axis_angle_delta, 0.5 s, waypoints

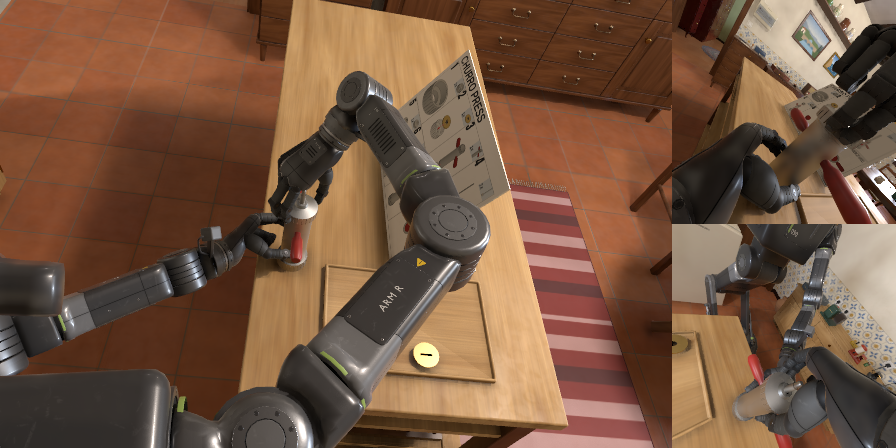R 475 -327 171, 0 1 -100, -50 87 1, 58, tips 15 10 125, 24 83 125, 7 83 125, -10 40 66, -21 39 60. L 477 -323 64, -8 -97 -23, -100 8 0, 43, tips 15 -16 124, 23 -74 126, 7 -75 125, -10 -43 56, -22 -42 51. Base. Camera -114 -191 888, 59 -21 -78, -12 -98 17

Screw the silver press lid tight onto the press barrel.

right position: 0.0 0.0 0.0; rotation: -0.01 0.00 1.00 57.3; gripper: 5.8; thumb: 0.0 0.0 0.0; index: 0.0 0.1 0.0; middle: 0.0 0.0 0.0; little: 0.0 0.0 -0.1
left position: -0.1 0.0 0.0; rotation: 0.38 0.22 -0.90 0.2; gripper: 2.8; thumb: 0.6 -4.6 -1.9; index: -0.3 2.5 -0.8; middle: -0.1 2.3 -0.8; ring: 0.0 0.1 0.0; little: 0.1 0.1 0.1
base: 0.1 0.0 0.0
